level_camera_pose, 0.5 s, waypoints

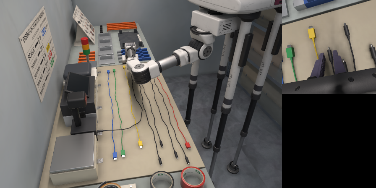R -98 789 1466, -6 90 44, 99 0 14, 20. Base. Camera 1649, -1 57 82, 100 2 0
R476697617494590544599500514020 B500500500

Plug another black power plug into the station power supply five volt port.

R476704616494590544599500514020
